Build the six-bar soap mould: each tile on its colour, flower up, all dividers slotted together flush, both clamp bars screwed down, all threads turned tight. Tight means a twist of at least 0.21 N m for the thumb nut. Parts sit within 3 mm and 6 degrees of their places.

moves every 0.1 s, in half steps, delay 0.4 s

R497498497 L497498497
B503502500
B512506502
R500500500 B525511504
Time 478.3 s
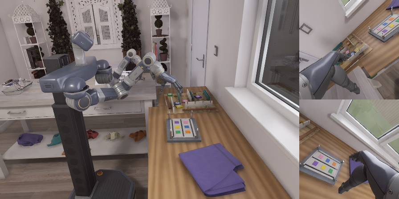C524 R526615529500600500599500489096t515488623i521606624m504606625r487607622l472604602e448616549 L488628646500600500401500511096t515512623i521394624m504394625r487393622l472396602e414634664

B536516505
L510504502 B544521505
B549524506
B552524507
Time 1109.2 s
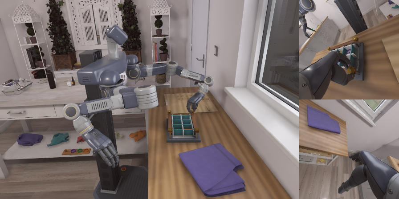C524 R447641420500600500590500457096t515488623i521606624m504606625r487607622l472604602e492583443 L568669572496600498590504543018t516470624i524436625m505437624r490458558l478460553e536603624

L496498501500554500500t500475491
L496498501500560500500l500499500e508488444
L494498503501560499500t500476491i499511496
L496498501501546499500
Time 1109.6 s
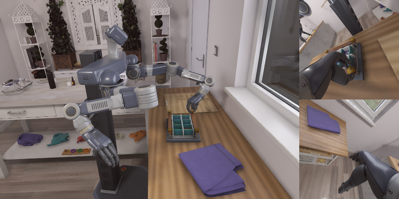C524 R447641420500600500590500457096t515488623i521606624m504606625r487607622l472604602e492583443 L568669572496600499595504530018t516470624i523436625m505437625r490458557l478459551e537603621

L497498503500522500500
Lt497475490
L496498504501502499500t496473489i498511496
hold
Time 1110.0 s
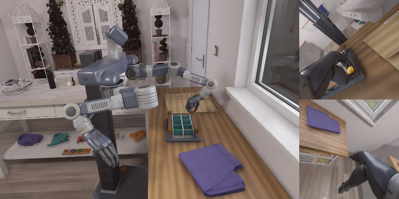C524 R447641419500600500590500457096t515488623i521606624m504606625r487607622l472604602e492584443 L568669572496600500599504488019t518471624i523437625m506437624r490457556l478458551e539601611

hold
L496498504500538500500
L496498504500572500500e502484463
L496498504503554500500
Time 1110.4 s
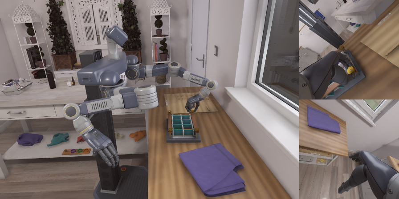C524 R447641419500600500590500457096t515488623i521606624m504606625r487607622l472604602e492584443 L568669572496600501598504482018t518470624i523437624m506438624r490457556l478458551e539601609

Lt495472489i499512496m500510495
hold
hold
L497498503500500500500t493472488
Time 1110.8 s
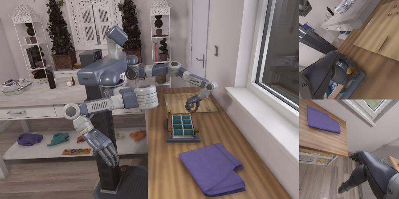C524 R447641419500600500590500457096t515488623i521606624m504606625r487607622l472604602e492584443 L568669572496600502588504453018t519470624i523436624m506438624r490457556l478458551e539599605

hold
hold
hold
L496498504499494499500t496483495i499507498m500506498
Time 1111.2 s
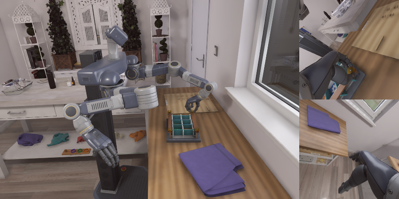C524 R447641419500600500590500457096t515488623i521606624m504606625r487607622l472604602e492584443 L568669572496600502586505450018t519470624i524437624m506438624r490457556l478458551e539599604

L495498507499484499500t499497500i500501500m500501500
L495498507500468500500t500501500i500499500m500499500
L497498506501450499500t500502500i500497500m500497500
L498500504500428497500t501502499i500496500m500496500e497510541
L498500504499410499500t501502499m500496500
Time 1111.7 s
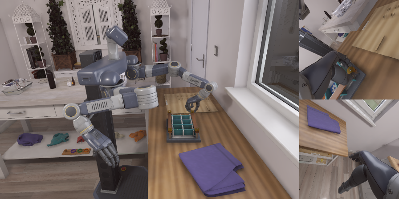C524 R447641419500600500590500457096t515488623i521606624m504606625r487607622l472604602e492584443 L568669572496600502588505452018t519470624i524437624m506438624r490457556l478458551e539599604

L498498504500402500500e485512581
L498498504500400500500e479504592
L498498504499400499500t499501500i500499500m500499500r500501502l500501501
L498498504497400500500t497501501i500498501m500498501r500500504l501502505e460498604
